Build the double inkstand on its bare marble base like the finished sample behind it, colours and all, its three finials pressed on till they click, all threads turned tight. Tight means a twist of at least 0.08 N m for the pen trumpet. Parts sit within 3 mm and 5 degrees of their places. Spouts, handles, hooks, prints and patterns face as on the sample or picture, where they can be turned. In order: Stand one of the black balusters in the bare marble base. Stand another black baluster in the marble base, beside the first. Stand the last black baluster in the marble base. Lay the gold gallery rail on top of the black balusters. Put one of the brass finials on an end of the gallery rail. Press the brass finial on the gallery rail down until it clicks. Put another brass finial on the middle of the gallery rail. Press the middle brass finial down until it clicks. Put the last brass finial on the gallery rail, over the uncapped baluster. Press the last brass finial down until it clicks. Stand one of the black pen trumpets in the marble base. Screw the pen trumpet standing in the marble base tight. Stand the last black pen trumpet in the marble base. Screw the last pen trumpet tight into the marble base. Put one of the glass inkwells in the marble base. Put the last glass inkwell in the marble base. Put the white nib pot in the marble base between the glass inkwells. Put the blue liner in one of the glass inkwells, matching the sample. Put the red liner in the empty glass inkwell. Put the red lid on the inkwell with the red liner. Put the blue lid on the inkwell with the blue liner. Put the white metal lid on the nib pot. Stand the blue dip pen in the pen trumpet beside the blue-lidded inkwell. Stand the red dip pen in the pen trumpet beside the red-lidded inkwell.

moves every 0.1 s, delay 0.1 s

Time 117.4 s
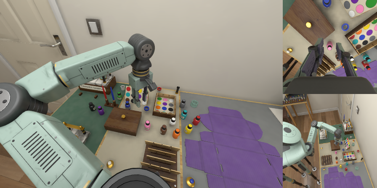C543 R501596342499600500584501554033e427552294

R543497539502518500500
R543498539502518500500
R543500540503519500500
R544501540503519500500
R543501539502518500500
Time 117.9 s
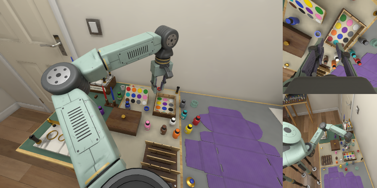C543 R524595363499600503597500524033e449552314

R542502539502518500500
R543503540503519500500
R542505539503518500500
R542507539503518500500
R542509539503517499500
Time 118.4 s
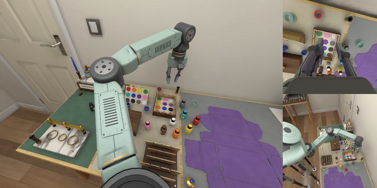C543 R546596383500600506600500491033e476555327

R539514537502514499500
R534518532502509500500
R522521521502505500500
R510520511
R501512505
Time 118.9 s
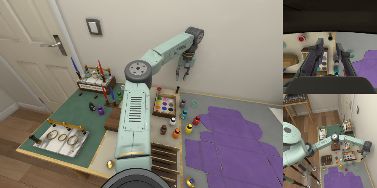C543 R561605396502600507597500476033e495560330

R500504501
R500501500
hold
hold
hold
R500509500
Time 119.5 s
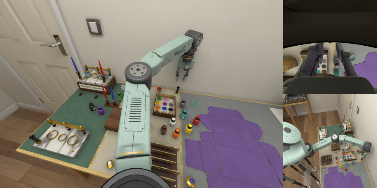C543 R561606396502600508597500476033e495561330

R501519499
R500531499
R500539500
R500543500
R501540500
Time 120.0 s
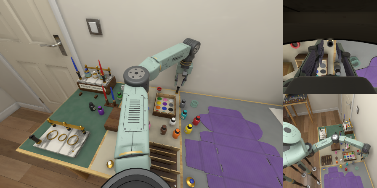C543 R561622396502600508597500476033e492569332

R500530500
R500520500
R499510500
hold
hold
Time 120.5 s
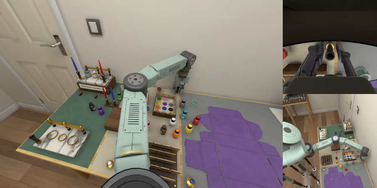C543 R561632396502600508597500476033e491573332

R500499500500500500477
hold
hold
hold
hold
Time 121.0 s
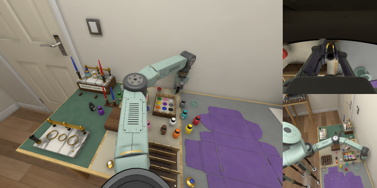C543 R561632396502600508597500476017e491573332

hold
R500499500500500500493
R500491500500500500504
R497480498
R488470491500498500500
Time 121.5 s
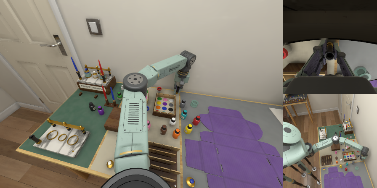C543 R561629396502600508597500476016e491571332

R477466484500496500500
R467468476500491500500
R463477473499486500500
R464485473499482500500
R468489476499480500500
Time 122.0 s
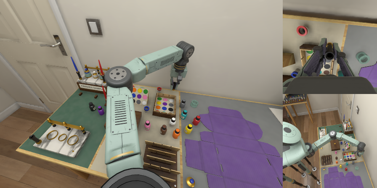C543 R545614384500600509600500496016e471563327

R472493479498480500500
R473494480498480500500
R473496480499480500500
R473496480500480500500
R473497481499480500500
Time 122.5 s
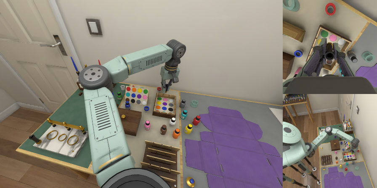C543 R530611373498600508595499532016e455559320

R473497481499480500500
R474498480499480500500
R474498480499480500500
R473498481499480501500
R474498481500480501500
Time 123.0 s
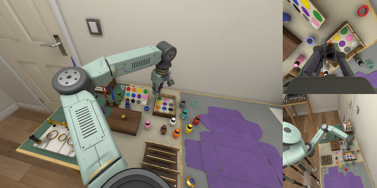C543 R517610364496600506579500561016e443556311

R474499480500480500500
R473499480500480500500
R473499481499480500500
R473500480499480500500
R473500480499480500500
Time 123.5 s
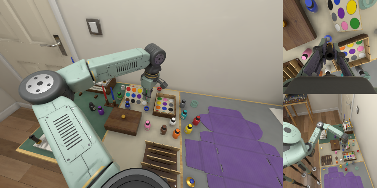C543 R503609354493600505552500585016e431553300

R473500480499480500500
R474499481500481500500
R474500481500481500500
R473500480499480500500
R474500481499480500500
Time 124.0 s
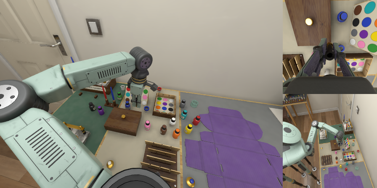C543 R489609343493600502518499598016e421551285

R474500481500480500500
R474500480500480500500
R473500480499480500500
R473500481499480500500
R473500481500481501500
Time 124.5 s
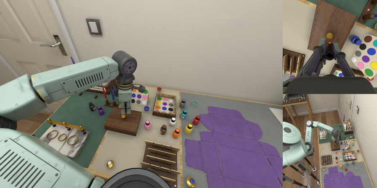C543 R475609333493600499482500598016e414549269

R474500481500481501500
R473501480500480500500
R473501480499480500500
R474501480499480500500
R474501481500480500500
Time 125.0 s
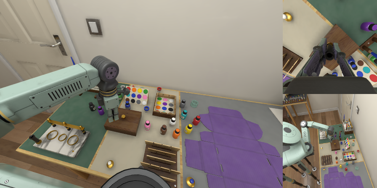C543 R461610323494600496448500585016e411548251

R474501481500480500500
R474502481499481500500
R473502480499480500500
R473502480500480500500
R473503480500480501500
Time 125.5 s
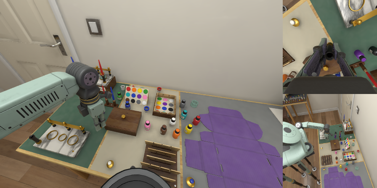C543 R447610312496600494421500561016e411549232

R473504480500481501500
R469505477500481500500
R463507473500481500500
R462512472500485500500
R464516474499490500500
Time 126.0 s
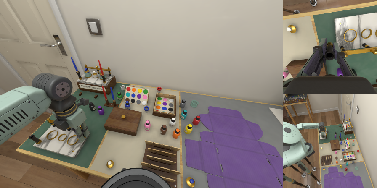C543 R430613300498600494405500530016e414552214

R475518482499494501500
R488517491500498501500
R497511498
R500504500
hold
